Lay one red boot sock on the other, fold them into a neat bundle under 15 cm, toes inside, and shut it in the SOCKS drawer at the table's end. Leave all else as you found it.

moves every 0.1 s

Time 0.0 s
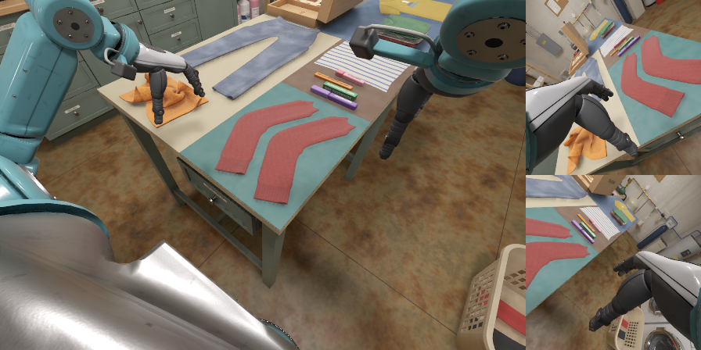C554 R553560317500600500557500582096t515488623i521606624m504606625e597521252 L455576353500600500443500418096t515512623i521394624m504394625e395572301

hold
B501503505
B504510518
B507520534
B509529549
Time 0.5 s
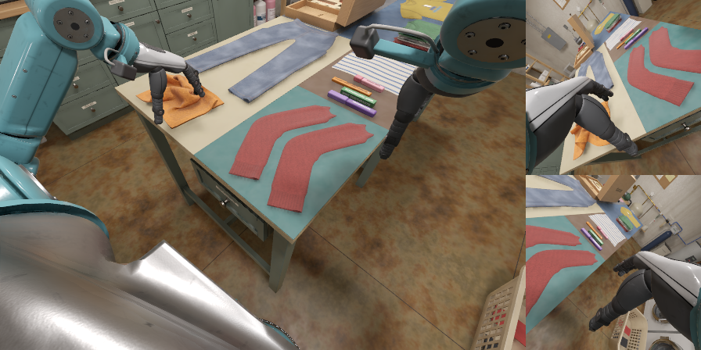C553 R553560317500600500557500582096t515488623i521606624m504606625e598521249 L455576353500600500443500418096t515512623i521394624m504394625e397572302

B511535559
B512538564
B512537563
B511534557
B509528547
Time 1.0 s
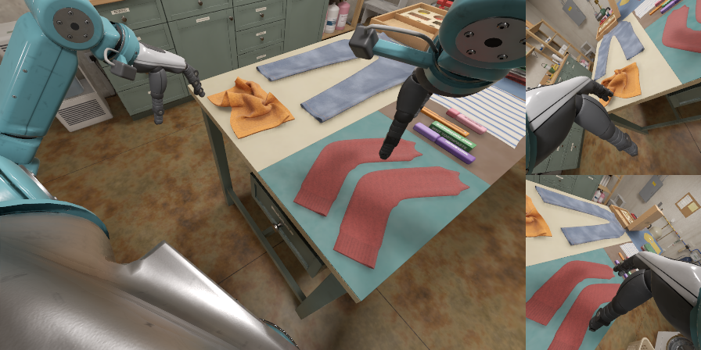C554 R553560317500600500557500582096t515488623i521606624m504606625e598521248 L455576353500600500443500418096t515512623i521394624m504394625e398572301

B506520534
B503509518
hold
hold
hold
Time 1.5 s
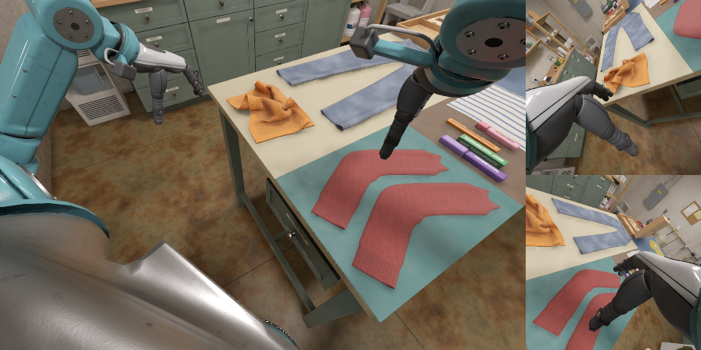C553 R553560317500600500557500582096t515488623i521606624m504606625e596521253 L455576353500600500443500418096t515512623i521394624m504394625e394572301

hold
hold
hold
R506504502500499500500t500503501i500497501m500497500 L511503494500506500500t500497501i500503501m500503500
R512509505500497500500t500508501i500492501m500491500 L522507488500511500500t500492501i500508501m500509500
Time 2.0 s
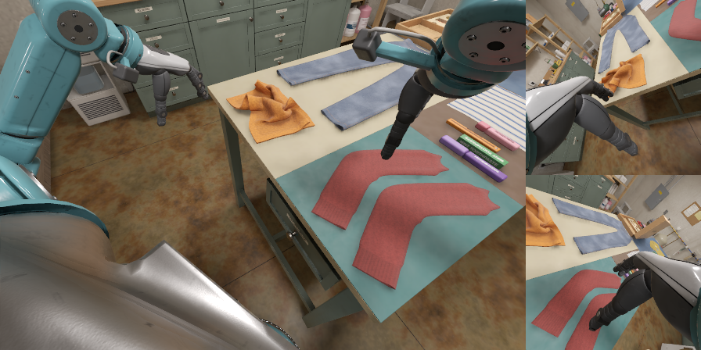C554 R555561318500600500556500583096t515489624i521604625m504605625e597521252 L459577351500600500438500421096t515511624i521396625m504396625e395572301

R516512507500497500500t500512501i500489501m500488500 L530509484500515500500t500488501i500511501m500512500
R518513508500496500500t500512500i500488500m500488500 L534510482500517500500t500488500i500512500m500512500
R519515509500495500500t500511500i500489500m500488500 L535511482500518500500t500489500i500511500m500512500
R522517509500495500500t500512500i500489500m500488500 L536511482500519499500t500488500i500511500m500512500
R524518510500495500500t500514500i500489500m500488500 L536510481500519499500t500486500i500511500m500512500
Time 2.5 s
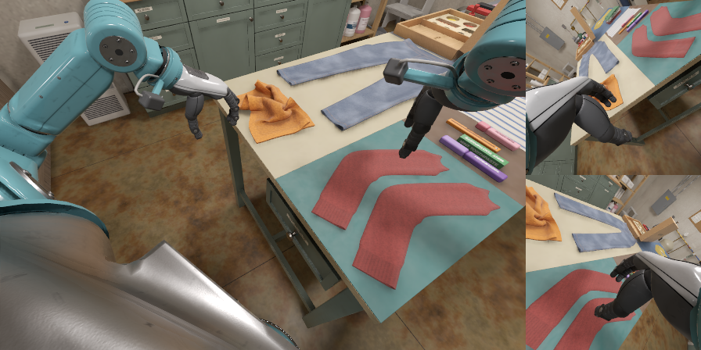C554 R565569323500600499549500587061t515508624i521585626m504585625e603527248 L477583342499600500416500445061t515492624i521415626m504415625e396568306

R526519511501495500500t500512500i500489500m500488500 L536510481500518499500t500488500i500511500m500512500
R526519511501495500500t500511500i500488500m500488500 L535511481500518499500t500489500i500512500m500512500e516498518
R526519511500494500500t500509500i500488500m500488500 L536511481500518499500t500491500i500512500m500512500e524509518
R526519511500494500500t500509500i500494500m500495500 L536510482500519499500t500491500i500506500m500505500e531517517
R525519511500494500500t500503500i500495500m500495500 L536510482500519500500t500497500i500505500m500505500
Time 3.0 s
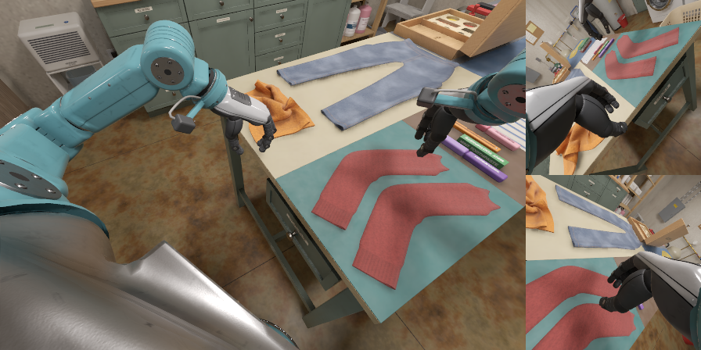C554 R579580329500600500539500592030t515524625i521569626m504570625e607534244 L496588332500600501403500476030t515476625i521431626m504431625e406569316

R526520511500495500500t500503500 L536511481499518500500t500497500
R526520511501495500500t500502499i500496499e503509497 L536511481499518499500t500498499i500504499
R525520511501494500500t501510498i500493498m500496499 L535511481500518499500t500490498i500507498m500504499
R525518511500494500500t500501500i500499500m500499500 L535511481500518500500t500499500i501500500m500501500
R526519511500495500500t500504499i500498499m500498499 L535511481500518500500i500498501m500499500
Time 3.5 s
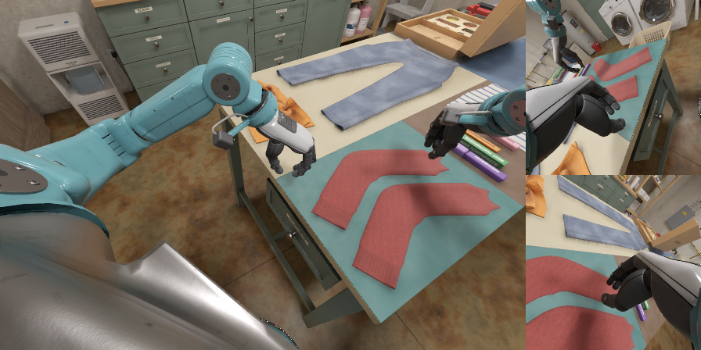C554 R593590335500600499529501596020t516529624i521564625m504565625e609540242 L515595322499600500401499510021t515471624i521435625m504435625e427579322

R526519511501495500500t499497501i500504501m500502500 L535510482500518500500
R524518510501495500500 L535510481500518499500m500499500
R522517510500495500500i500503501 L535511481500518499500
R520516509500495500500 L535511481500518500500
R518514508501496500500t500499500 L534510482500518500500
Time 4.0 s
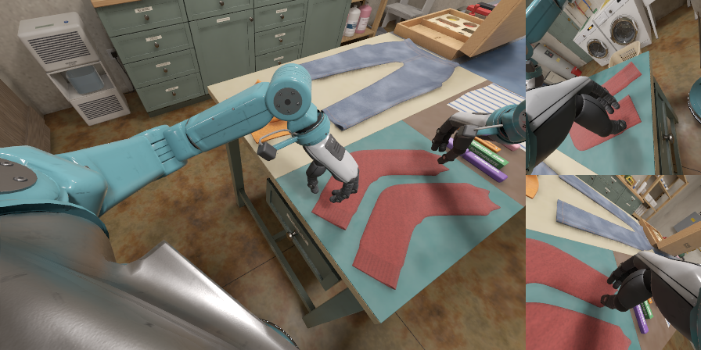C554 R605600340500600500520500598024t515527624i521567625m504567625e606546244 L534600312499600500410499543025t515473624i521433626m504433625e448583323

R516512506501497500500 L531509483500516499500
R514510506500497499500 L526508486500513499500
R508506504 L515505492500507500500
L505501498500502500500
hold
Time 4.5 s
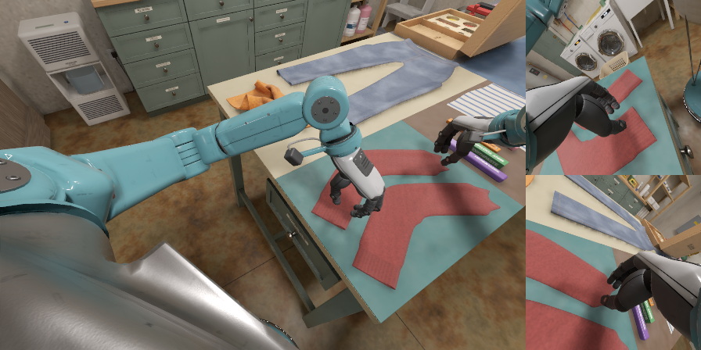C554 R609603343500600500517500599025t515527624i521567625m504567625e604549247 L543603307500600500418500557025t515473624i521433626m504433625e461584322

hold
hold
hold
R501511499 L500512500
R501523499 L500524500500501500500
R501525500 L500525500
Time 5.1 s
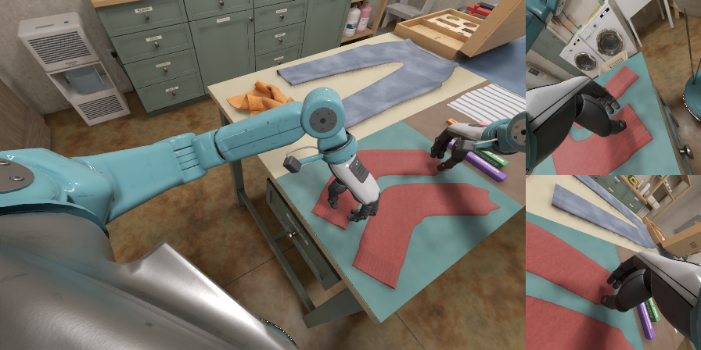C554 R610609342500600500517500599025t515527624i521567625m504567625e603551247 L543609307500600500418500557025t515473624i521433626m504433625e459585321

R500519500 L500519500
R500510500 L500510500
R500504500
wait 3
R500503500 L500503501
R500504500 L500504501
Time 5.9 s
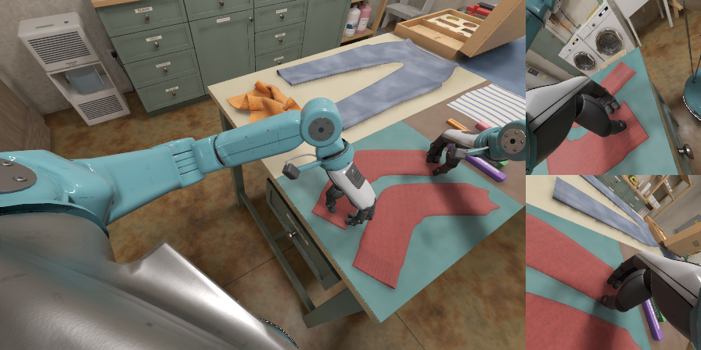C553 R610613343500600500517500599025t515527624i521566625m504567625e602554247 L544613307500600500418500557025t515473624i521434626m504433625e459587320

Lt500499500
hold
Li500499499
R500504499
hold
Rm500500501 L500504500
Rt500503500i500498500m500498500 Lt500497500i500500501m500502500
Rt501505499m500499500 L500503500t500498500i500502501
R500503500t501515496i500491497m500496498 Lt500495500i500503500m500505500
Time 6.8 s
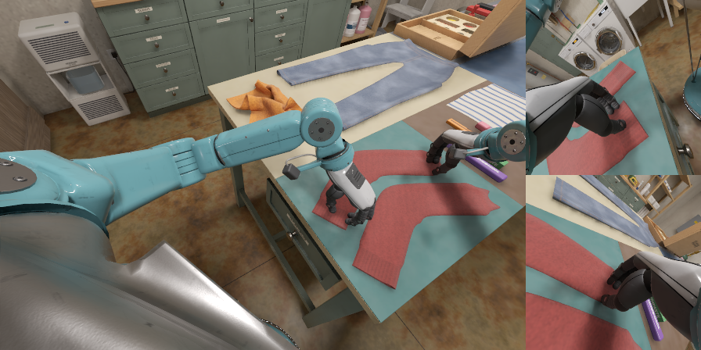C553 R610613343500600501517499599022t515529624i521565625m504566625e602554247 L544613308500600501418500557023t515472624i521433625m504435625e459587320

Rt503524491i499484495m500492497 Li500505500
Rt503526490i499483494m500491497 Lt500496500i500505500m500505500
Lt500496500i500504500m500505500
Ri500488496m500496499 Lt500496500i500505500m500505500
Rt502517492i500486495m500496499 Lt500496500i500505500m500505500
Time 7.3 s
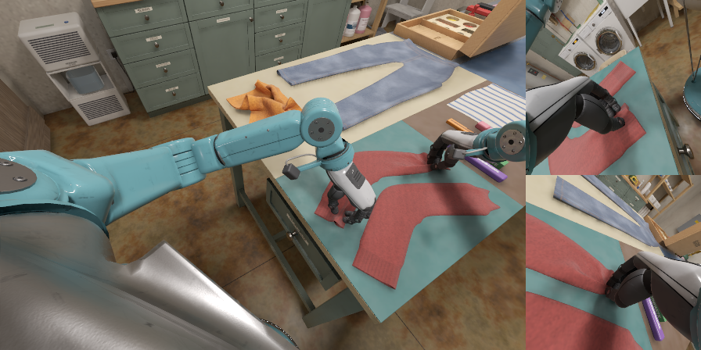C553 R610613342500600500517500599000t516543620i520557623m504558622e602554247 L544613307500600500418500557011t515467624i521440625m504442625e459587320

Rt502518492i500485495m500495499 Lt500496500i500505500m500505500
Ri499485494 Lt500495500i500505500m500505500
Rt502520491i499484494m500495499 Lt500495500i500505500m500505500
Ri499483493m501494498 Lt500495500i500505500m500505500
Lt501494500i500506500m500505500
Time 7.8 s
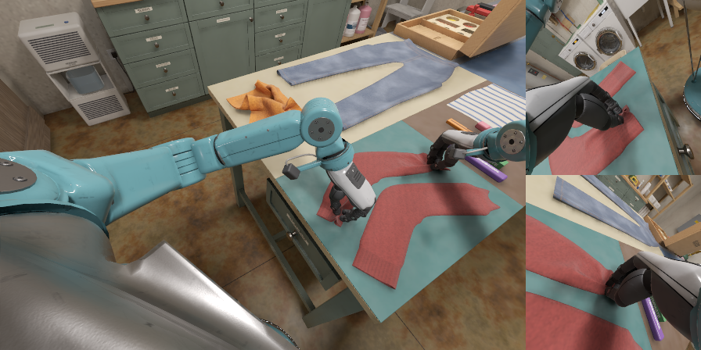C553 R610613343500600500517500599000t517543621i521557624m504555623e602554247 L544613307500600500418500557001t515463625i521447626m504448626e459587320

Rt502521490i499482493 Lt501499500i500506499m500505500
Rm500494498 Lt501490497i499506498m500504498
Rt502522490 Lt502477492i498513495m501508496
Rm500493497 Lt504466486i498520491m501511494
Rt503522489 Lt505463483i498523489m501512493
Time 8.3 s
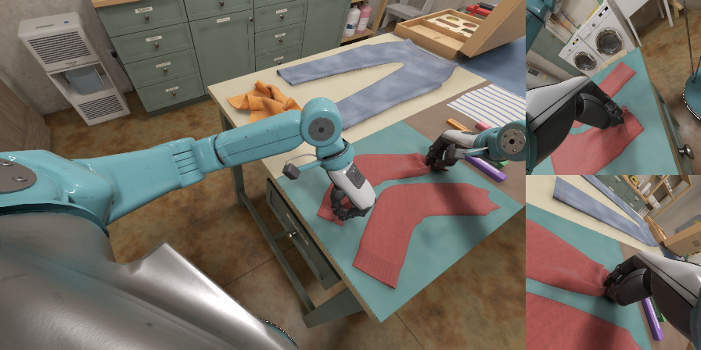C553 R610613343500600500517500599000t516544622i525554624m504555624e602554247 L544613307500600500418500557000t514463626i520449626m505450626e459587320

Ri495484492m500493497
Lm501512493
Ri497483492
Ri501482492
Rt506522489
R501501499 L500502500
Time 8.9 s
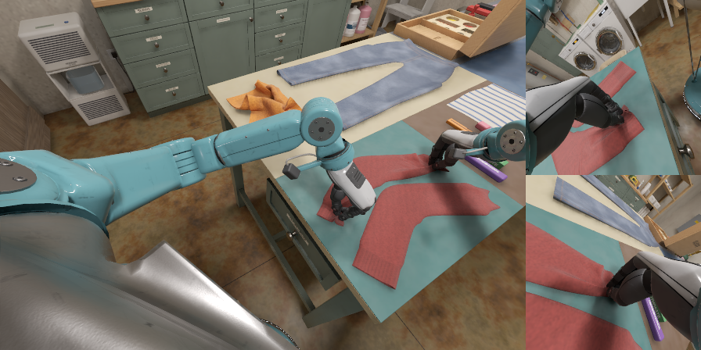C553 R610613343500600500517500599000t512544621i517555624m504555624e602554247 L544613308500600501418500557000t515462626i521449626m503453624e459587320

R501495499e503493499 L500496500
R501487500 L500488500
R500477501 L500477500
R500471499 L500470499
R502466497 L502466495
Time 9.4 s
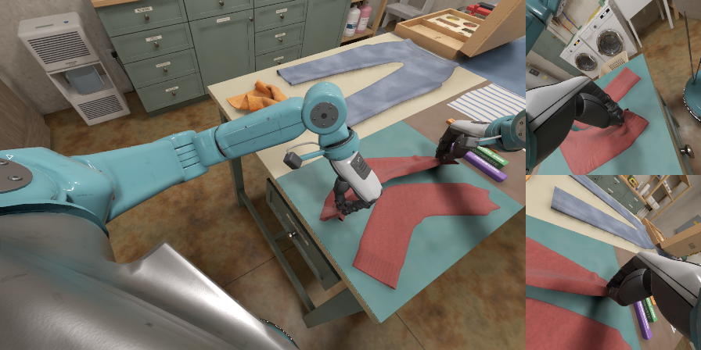C554 R610604342500600500517500599000t512544621i517555624m504555624e604549246 L544604307500600500418500557000t515462626i521449626m503453624e461584322

R505464494 L506464492
R507467489 L509467487500499500500
R510473486500499501500 L511473484
R510479486 L510480484500499500500
R508484488500499500500 L509485487
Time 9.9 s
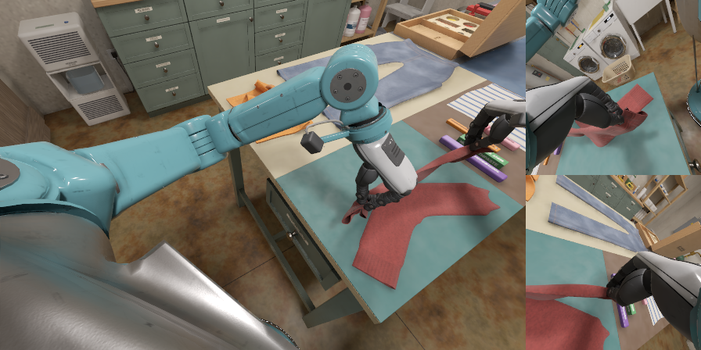C553 R614588336500600500516500599000t512544621i517555624m504555624e610542240 L548588301500600501417500556000t515462626i521449626m503453624e470578324

R504491493 L505492492499499500500
L502497498
hold
hold
hold
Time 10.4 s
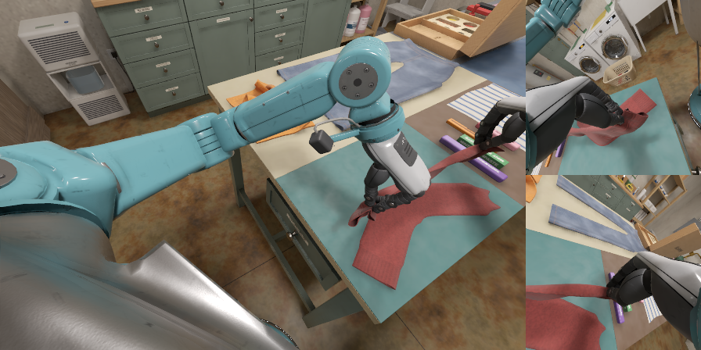C554 R615586335500600500516500599000t512544621i517555624m504555624e611541238 L549586299500600500417500556000t515462626i521449626m503453624e472577324

hold
hold
R501501500
hold
hold
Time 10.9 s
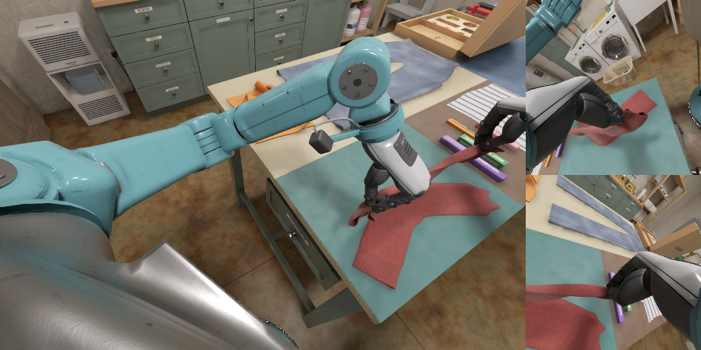C554 R615586335500600500516500599000t512544621i517555624m504555624e611541238 L549586299500600500417500556000t515462626i521449626m503453624e472577324

hold
hold
hold
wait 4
R505509490e507500490 L505509490
R510518480 L510519480
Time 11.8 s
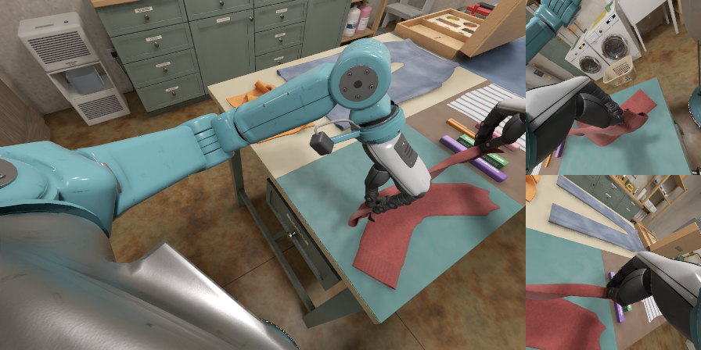C554 R616588333500600500516500599000t512544621i517555624m504555624e613541237 L550587297500600500417500556000t515462626i521449626m503453624e473577323

R512525476 L512525476
R511528478 L511528477
R510530480 L510530480
R510530481 L510530481
R509528482 L509527482
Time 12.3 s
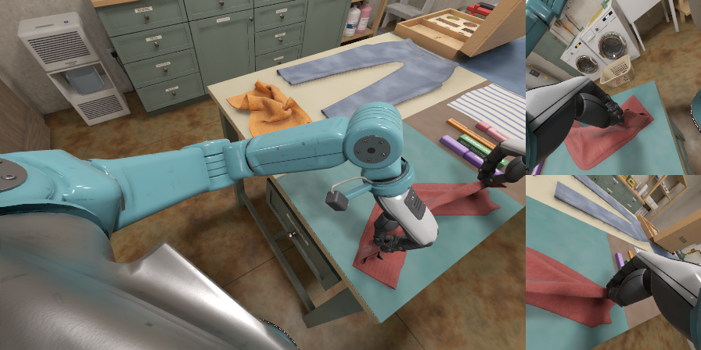C554 R622602322500600500516500599000t512544621i517555624m504555624e618548225 L556602286500600500417500556000t515462626i521449626m503453624e476585316

R508524484 L508523484
R507519487 L507519487
R506515490 L505515490
R503510493m501492496 L503510493
R502506496 L502506496
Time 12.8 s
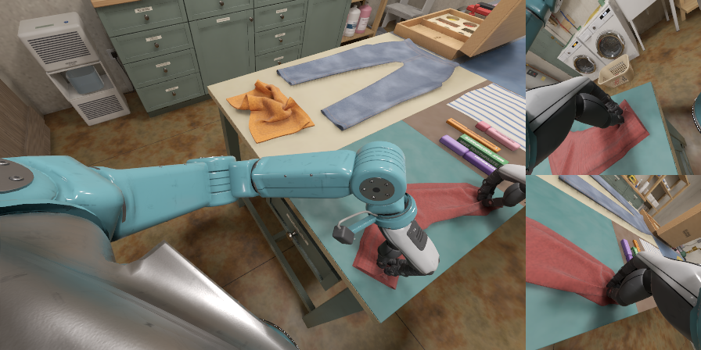C554 R625612315500600500516500599000t512544621i517555624m504555624e619552220 L560612279500600500417500556000t515462626i521449626m503454624e477589312

R501503498t505511495i503491496m501500499 L501504498t502477490i498511495m501499499
Rt503488502i502510500m500514501 Lt500503498i500489500m500480502
Rt503471503i503519501m500520501 Lt500521499i500477500m500471501
Rt502468503i501523501 Lt501526499i501473499m501474501
Ri502523500m500518500 Lt500527499i500476498m501480499
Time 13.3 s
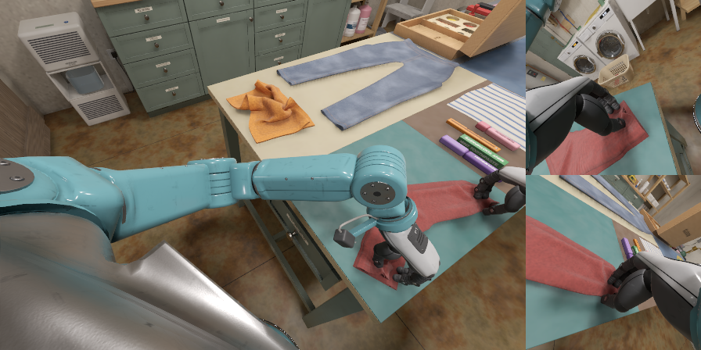C553 R626612315500600500516500599034t515522624i520570625m504572625e620553219 L560612279500600500417500556032t515475624i521429626m504428626e477590311

Rt500492500i501517500m501513500 Lt501520498i500489499m501491499
Ri501512500m501510500 Lt501514499i500498500m500497500
Li500502501
Ri500503500 Lt501503500
Ri500501500m499500501 Lt501499500m500501500
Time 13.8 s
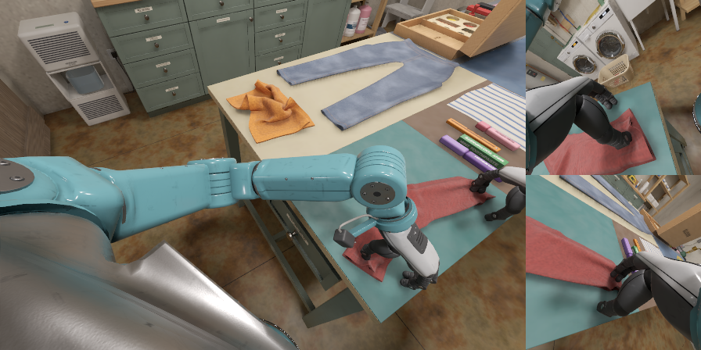C553 R626612315500600500516500599057t515514624i522586625m505585625e620553219 L560613279500600500417500556059t515495623i521420625m504420625e477590311

Ri500499500m499498501 Lt501497501
Ri500498500m499497501 L500500500t501496501
Ri500497500m499496500 Lt501495501
Ri500496500 Lt501494501
Rm500496500 Lt501495501
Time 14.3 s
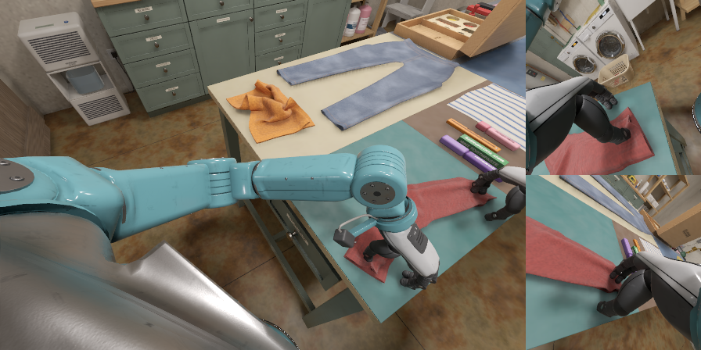C554 R626612315500600501516499599053t515514624i521582625m504582625e620553219 L560613279500600500417500556053t515489624i521421625m504421625e477589311

Ri500497500 Lt501495501
Rm500497501 Lt501496500
Ri500498501 Lt501496500
L500501500
Rm500499500 L500501500500500500500
hold
Ri499499500 Lt500499500
R500500500i499500500m500501500 L500499500t500501500i500499500m500499500
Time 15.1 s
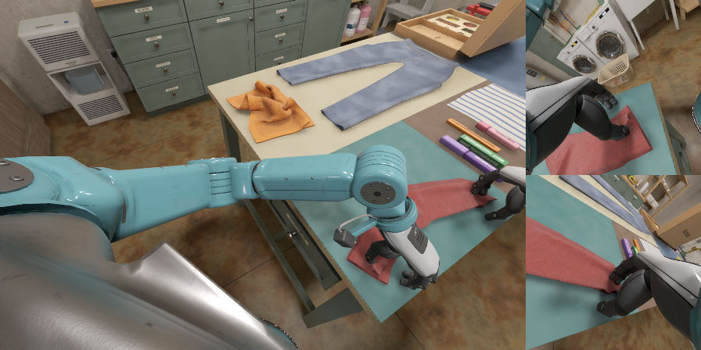C553 R626612315500600501516499599050t515514624i521579626m504578626e620553219 L560612279500600500417500556049t515485624i521421625m504421625e477589312

R500492500 L500491500
R500483500499501500500t500499500i500501500m500502500 L500480500t500502500i500498500m500498500
R500477501500506500500e502486500 L499470502t500503500
R498478502500512500500 L496466506e507488506
R497485503500516500500 L486470518t500502500
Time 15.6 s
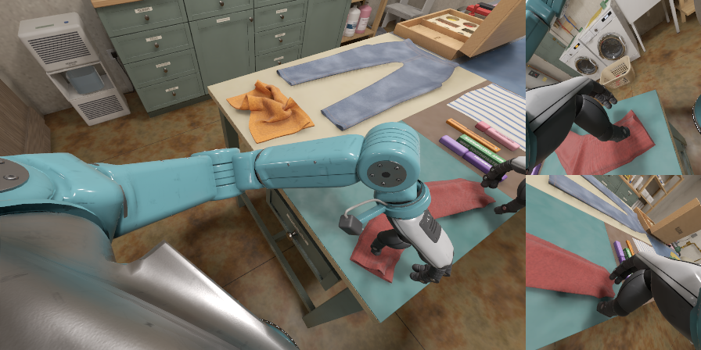C553 R625604315500600500525500597051t515513624i521580626m504580626e620548219 L559601280500600500417500556053t515487624i521419625m504419625e480585314

R496493503500517500500 L476478530
R496496504500518500500 L469488538
R497497504500518500500 L467495540500501500500
R497498503500518500500 L466499541
R497499503500519500500 L466500542
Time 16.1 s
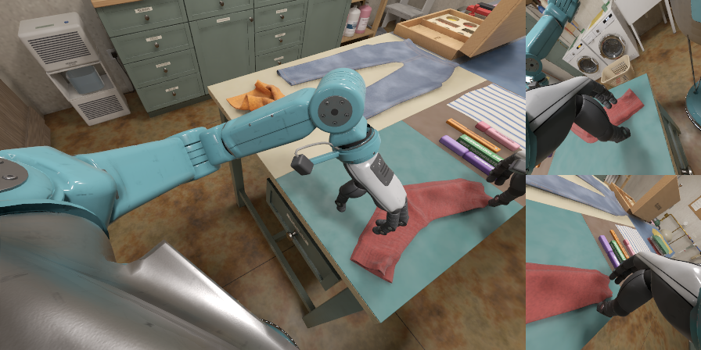C554 R624602317500600500555500584051t515513624i521580626m504580626e619547223 L543595299501600500417501556054t515488624i521419625m504419625e464583323

R497500503500519500500 L466500542
R497500503500518500500t500501500m500499500e494498514 L467499541
R498501503500518500500 L467499541
R498501503500518500500 L467499541500501501500
R497502502499518500500 L469499539
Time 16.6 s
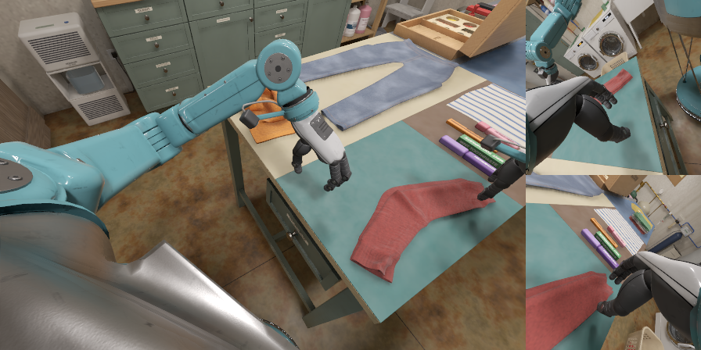C554 R622602318500600500580500560050t515514624i521580626m504580626e615548231 L525594321500600500418500557054t515488624i521419625m504419625e445578327

R497501502500518500500t500499500 L471500535
R497501502500518500500m500501500 L475500530
R499502501500518500500i500501500 L481499524
R499503501500518500500 L489500513
R499504500500518500500t500499500i500501500m500501500e490499515 L496500504
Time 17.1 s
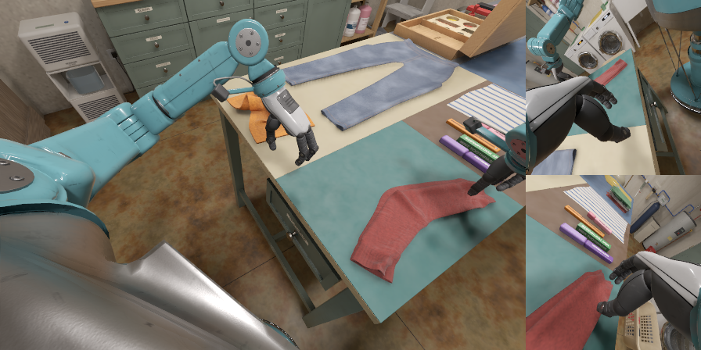C554 R621603319500600500596500530052t515513624i521580626m504580626e610549239 L513594335500600499418500557054t515488624i521419625m504419625e436575327

R499504500499518500500
R500503500499517500500
R500502500500511499500
hold
R500500500500500500500
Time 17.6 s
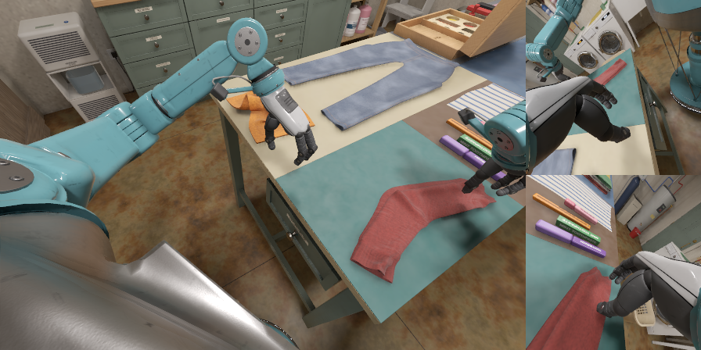C554 R621604319500600500600500506053t515513624i521581626m504581626e606549245 L513594335500600500418500557054t515488624i521419625m504419625e435575328

hold
R500501501500499500500
R500505505500493500500
R500510509500487500500
R501515509500488500500
